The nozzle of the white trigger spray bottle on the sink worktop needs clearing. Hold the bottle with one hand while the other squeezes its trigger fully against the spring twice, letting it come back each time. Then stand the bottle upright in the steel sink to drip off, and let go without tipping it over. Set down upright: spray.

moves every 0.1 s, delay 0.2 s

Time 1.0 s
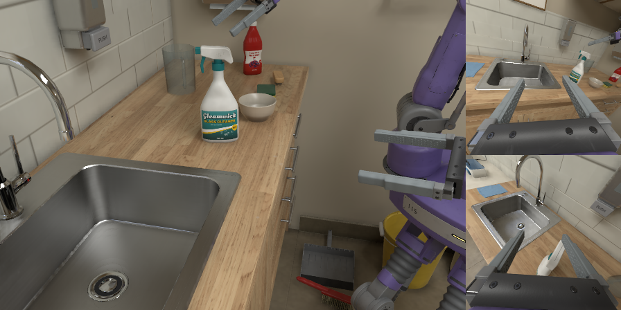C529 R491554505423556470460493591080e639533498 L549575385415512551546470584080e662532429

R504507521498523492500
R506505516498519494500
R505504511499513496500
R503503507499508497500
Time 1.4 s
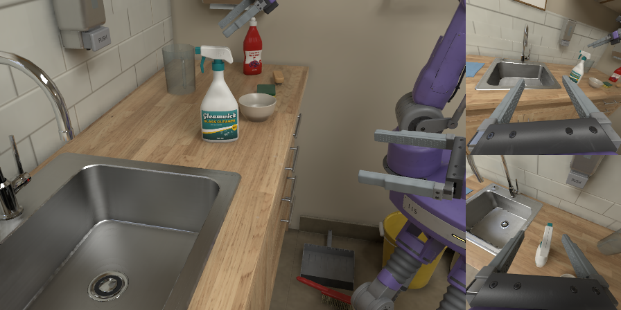C529 R492557513423564494491499600080e641533499 L549575385415512551546470584080e662532429

hold
R501500500
hold
hold
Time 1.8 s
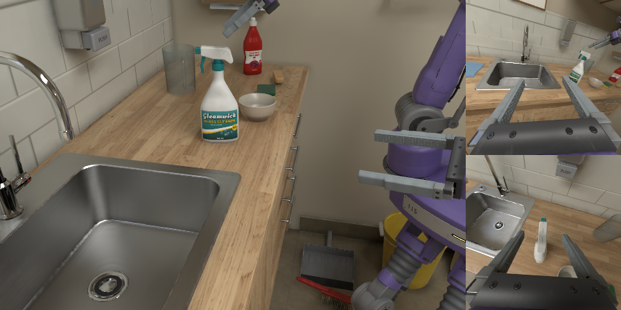C529 R493558515425566499499500600080e641533500 L549575385415512551546470584080e662532429

hold
R495510500500500500478
R489521499
R485529499
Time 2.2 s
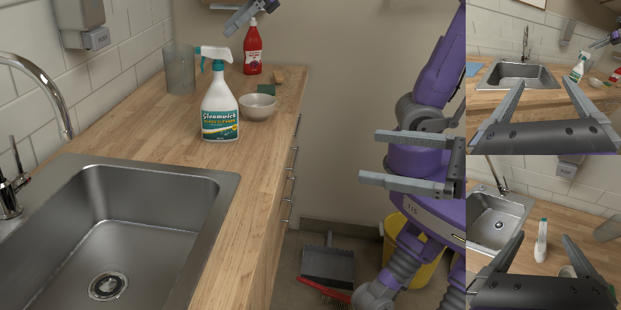C529 R493559515425566499499500600079e641533500 L549575385415512551546470584080e662532429

R485531499
R488526499
R491517499
R496509500
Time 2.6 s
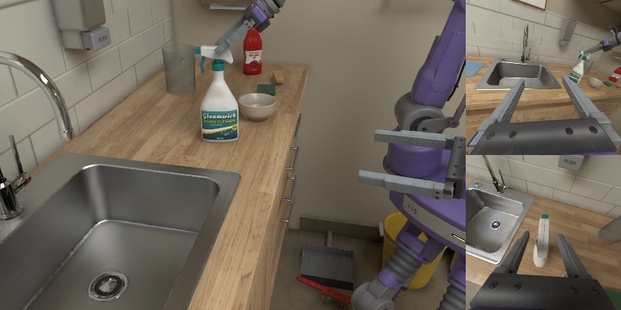C529 R487572515425566499499500600058e637532501 L549575385415512551546470584080e662532429

hold
hold
hold
R500500500500500500460
R500500500500500500460
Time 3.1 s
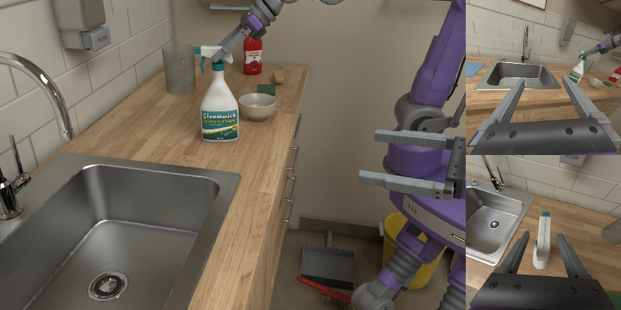C529 R486574515425566499499500600058e636532501 L549575385415512551546470584080e662532429

R500500500500500500460
R500499500500500500460
R500500500500500500469
hold
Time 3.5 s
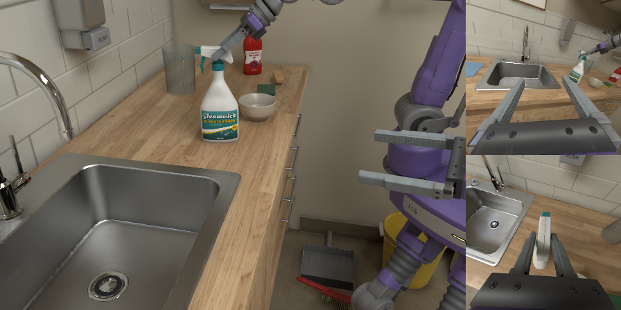C529 R486574515425566499499500600024e636532501 L549575385415512551546470584080e662532429

R500495499 L496500503499500500500
R499486498 L489499508498500499500
R498478493500498500500 L480498516497500498500
R497475485500494501500 L471497522495500498500
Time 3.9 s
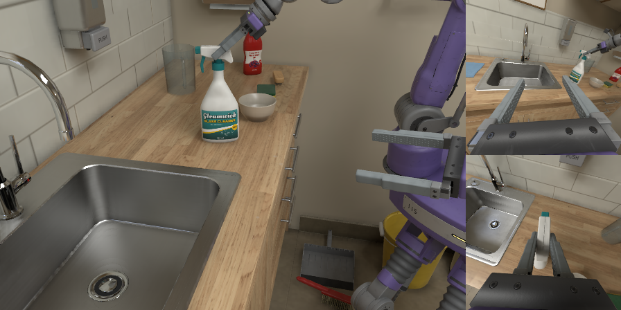C529 R485572514425566499499500600024e636532502 L546574387415513551546471584080e662532430

R495480475500489501500 L465497526493500498500
R492488466500484501500 L462497528493500497500
R490494459500482501500 L461497529493500497500
R490498457500481501500 L461496530493500497500
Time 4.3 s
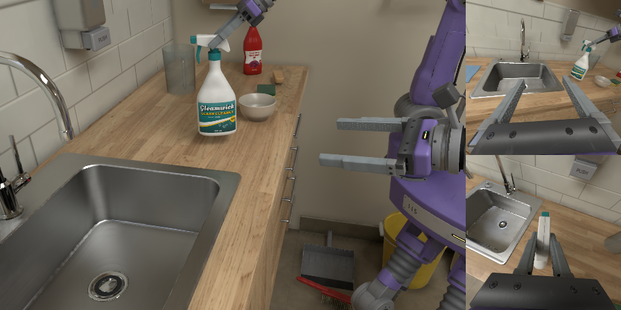C529 R483564504426566487483500599024e632532503 L532573398416521550546477586080e662532429

R491500457500481500500 L461496530493500497500
R491500458500481500500 L461496529493500497500
R491501458500481500500 L461496529493500497500
R491501457500481500500 L461497529494500497500
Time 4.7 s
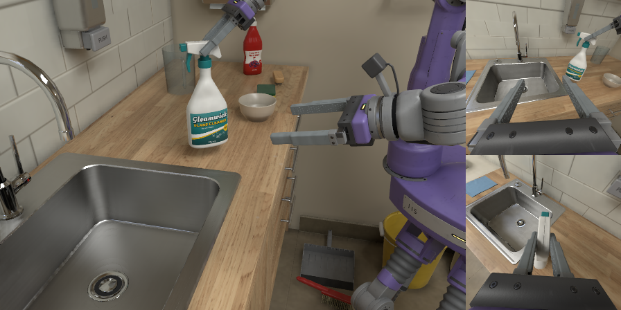C529 R478565486432566467456500590024e623531504 L515572411417530548545485588080e658533427

R492501457500481501500 L461497529494500497500
R492500458500481501500 L461496529493500496500
R493501459500481500500 L461496530493501496500
R493501459500481500500 L461497530493501497500
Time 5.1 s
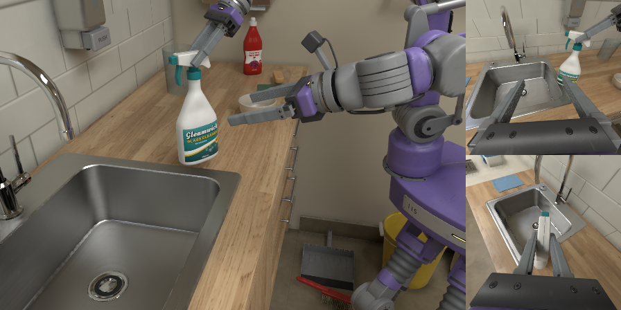C529 R473566467444565449433500574024e612533504 L498570424419539544545491589080e648535425

R492501461500483500500 L462499528494501497500
R494499466500485500500 L465501526495501497500
R496499474500487500500 L471503520495501498500
R498499482500491501500 L480505514496501499500
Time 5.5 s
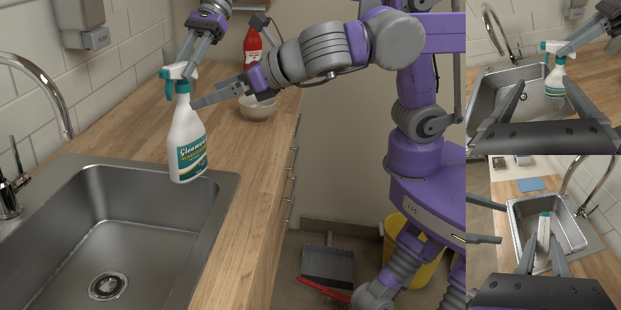C529 R469567450459566437416500555024e597537502 L481570437423548542546497589080e633542425

R499499489500495501500 L488505507
L496502503
hold
hold
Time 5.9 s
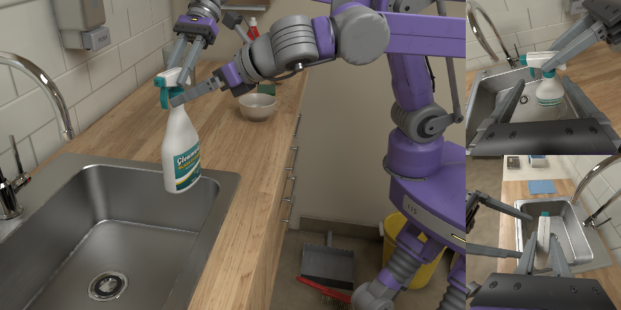C529 R468567445465566433411500547024e592539501 L475572441424550541547500588080e626545426

hold
R501498501499500500500
hold
hold
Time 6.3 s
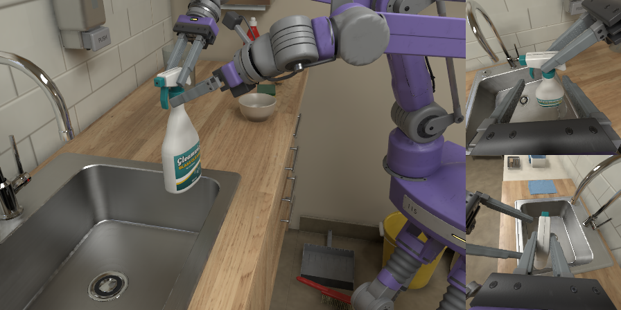C529 R468567445465566433412500547024e592539501 L475572441423550541547500588080e626545426

hold
L494504504
L487510508
L481514511
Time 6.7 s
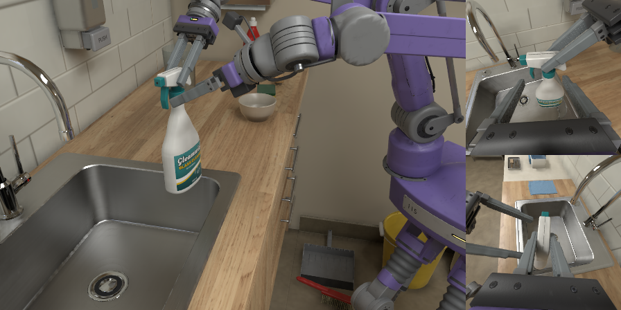C529 R468567445465566433412500547024e592539501 L474572441423550541547500588080e625546426

L480515513499500499500
L484512511
L489507507
L495503504
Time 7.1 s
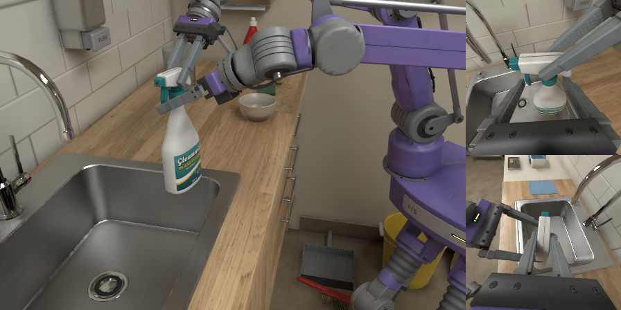C529 R468567445465566433412500547024e592539501 L466578446424551540547500588080e617552427

hold
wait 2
L500500500500500500460
L500500500500500500460
L501500500500500500460
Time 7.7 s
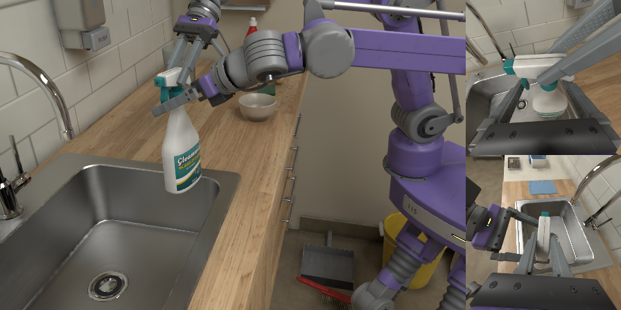C529 R468567445465566433412500547024e592539501 L465579447424551540547500588080e616553428

hold
hold
hold
hold
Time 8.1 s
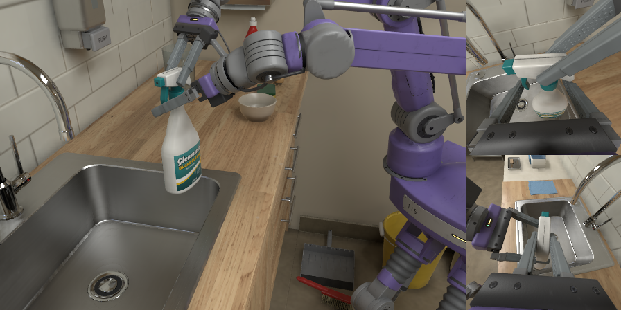C529 R468567445465566433412500547024e592539501 L465579447424551540547500588080e616553428

L500499500500500500460
R500498499 L501499502500500500471
hold
hold
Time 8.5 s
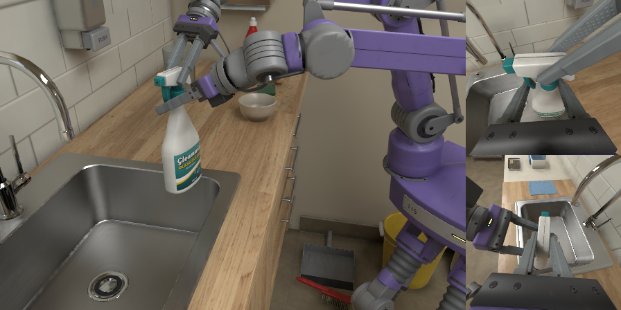C529 R468567445464564432412500547024e592539501 L465580447424551541547499588051e616553428

hold
L500499499499500501529
hold
hold
hold
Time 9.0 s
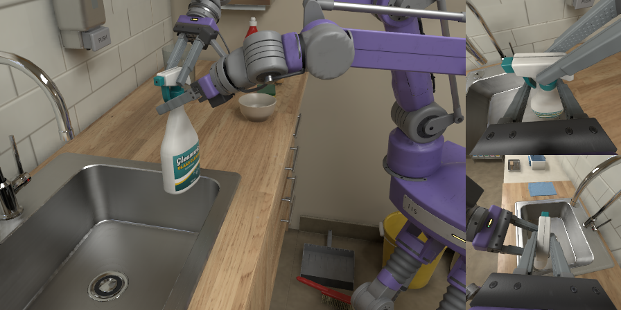C529 R469567445465565433411500547024e592539501 L464580447424550540546499589063e616553428

hold
hold
hold
hold
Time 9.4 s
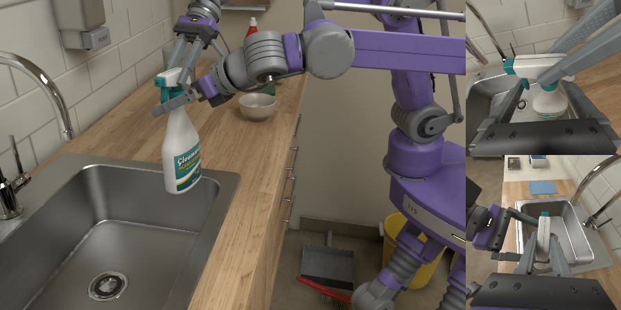C529 R468567445465566433412500547024e592539501 L465579447424550540547500588079e616553428

L501499500500500500460
L501499500500500500460
L501500500500500500460
L501500503500500500470
hold
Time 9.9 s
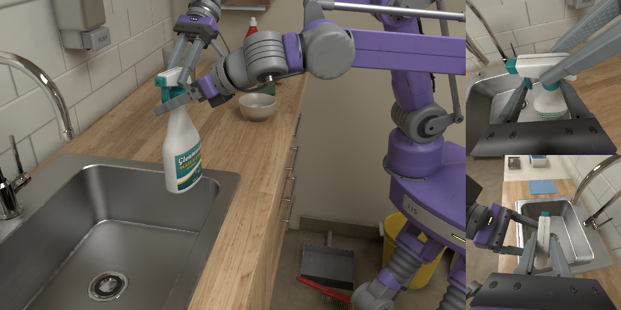C529 R468567445465565433412500547024e592539501 L465579447424550540547500588052e616553428

L501499500
hold
hold
hold
L501499499499500501529
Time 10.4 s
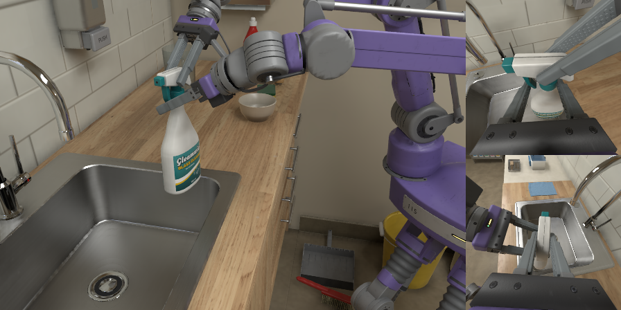C529 R468567445465564432412500547024e592539501 L465580447424550541546499589051e616553428

L501498499
L502498500
L503498500
L509494496
L517489492
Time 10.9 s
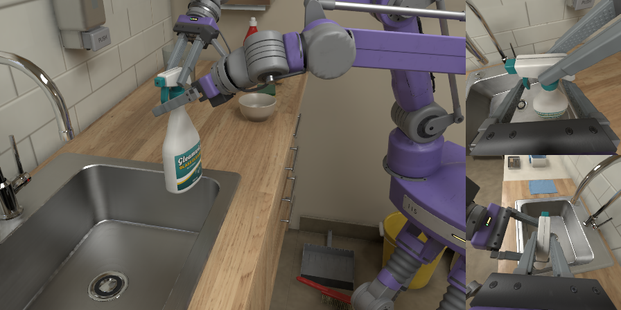C529 R468567445465566433412500547024e592539501 L465579447423550540546500589080e617552428

L527484487
L536480484499500499500
L542481483498496495500
R500498500 L545484484496492490500
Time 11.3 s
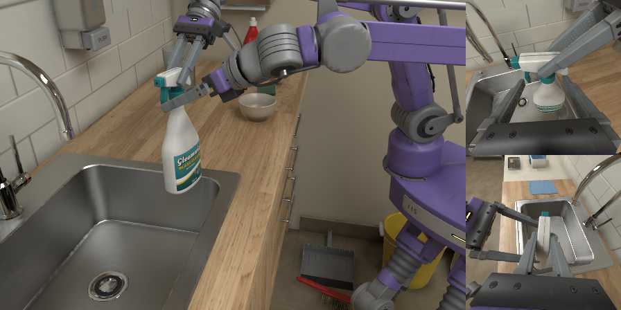C529 R468567445465566433412500547024e592539501 L474574443423550540546500589080e627545426

R492499496 L545486485495491489500
R484503490 L541488487496491489500
R480517487 L531492489497493491500
R481532488 L521495493498495494500
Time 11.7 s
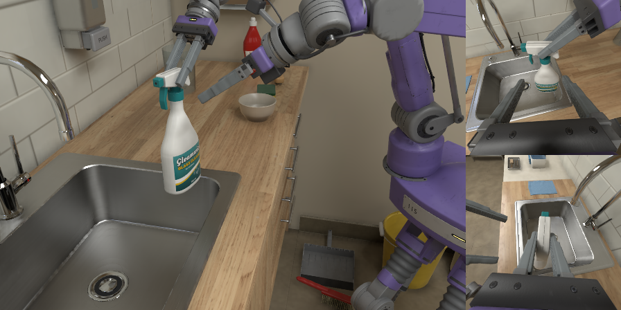C529 R466568444465566433411500547024e587541500 L493567436427562529537500593080e642537427

R489543494 L511497497
R497548499 L504499500499499499500
R501550501
R501550501
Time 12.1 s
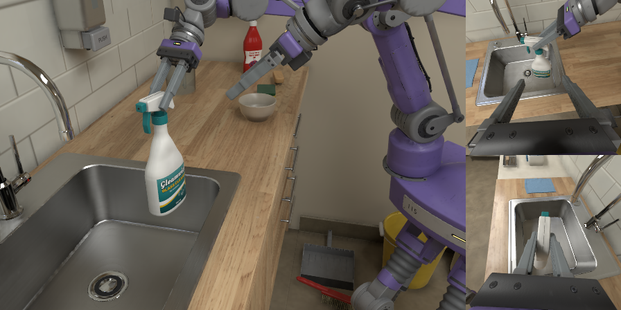C529 R459584439465565433412500547024e584543499 L500565433430568523530500595080e646536428

R501548501
R501543501
R501533501 L501499500
R501523501
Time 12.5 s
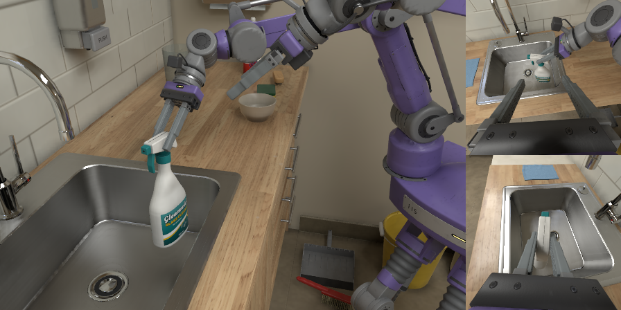C529 R459606439465565433412500547024e582545499 L500565433430568522530500595080e646536428

R501515501
R501510501
R501504501
hold
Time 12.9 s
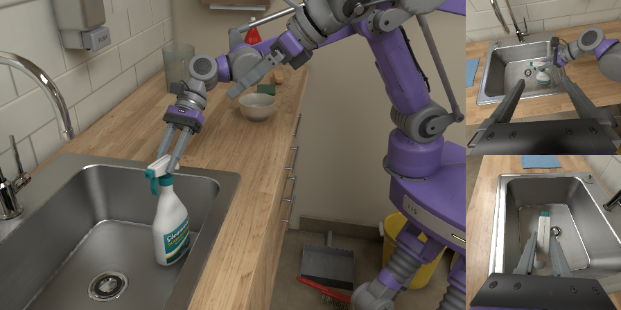C529 R459616439465566433412500547024e580546498 L500565433430568522530500595080e646536428

hold
hold
hold
hold
L499500500
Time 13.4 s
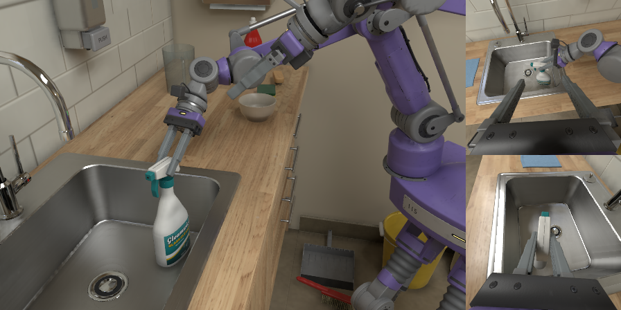C529 R459616440465565433412500547024e580546498 L501565433430568522530500595080e646536428

hold
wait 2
R500503500501500500540
R500503501501500500540
R500502501500500500540
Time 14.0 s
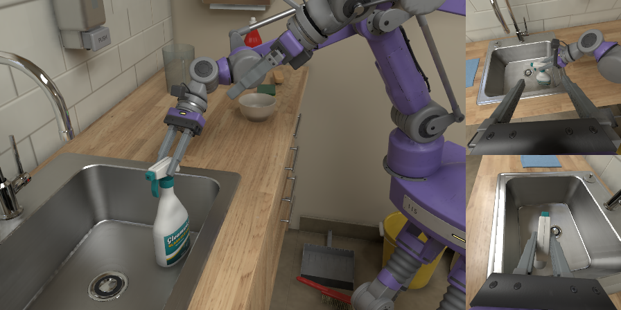C529 R460616439465565433412500547024e580546498 L500565433430568522530500595080e646536428

R501498502500500500540
R504493507500500500527
R507487513 L500500500
R510479519
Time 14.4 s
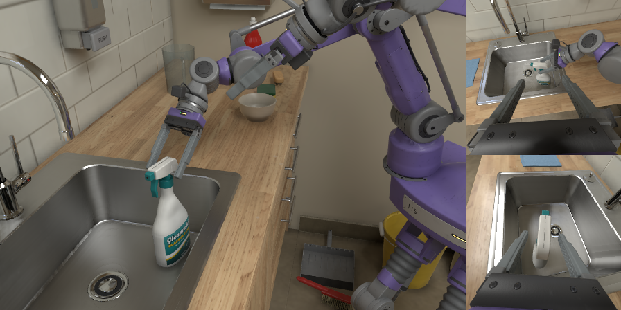C529 R460616441465565433412500547069e581545499 L500565433430568522530500595080e646536428

R512473524 L500500501
R514466527
R514461527
R512463524
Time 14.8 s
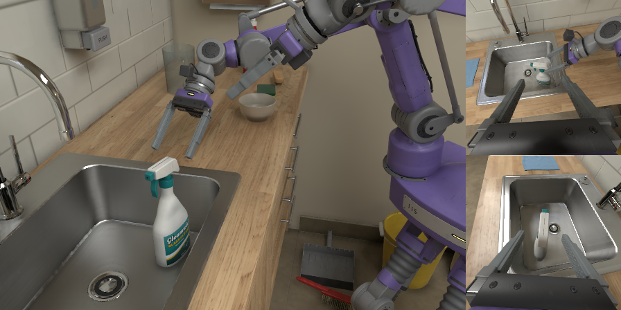C529 R465604451464565433412500547079e589540502 L500565433430568522530500595080e646536428

R509468519
R507476513
R504483509
R502491504
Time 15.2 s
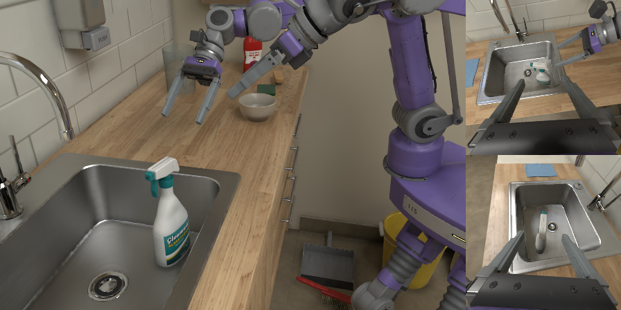C529 R470590459464565433412500547079e596537504 L500565433430568522530500595080e646536428

hold
hold
hold
R500500500
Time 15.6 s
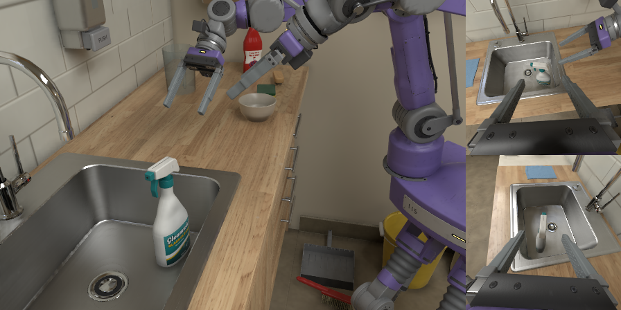C529 R470588460465565433412500547079e596537504 L500565433430568522530500595080e646536428

hold
hold
hold
hold
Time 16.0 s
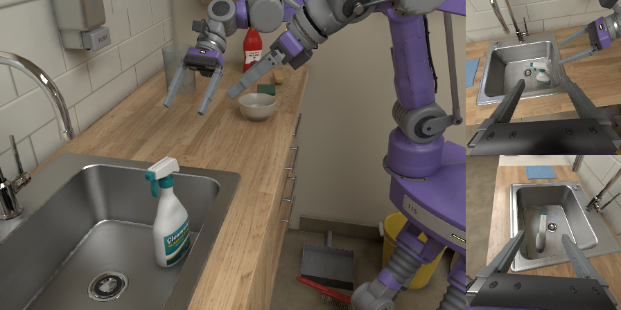C529 R470588460465565433412500547079e596537504 L500565433430568522530500595080e646536428

hold
hold
hold
hold
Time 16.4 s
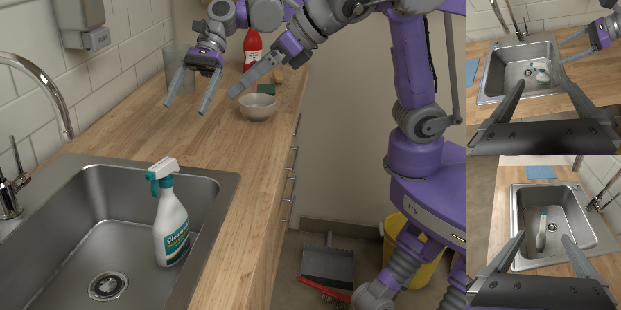C529 R470588460465565433412500547079e596537504 L500565433430568522530500595080e646536428

done
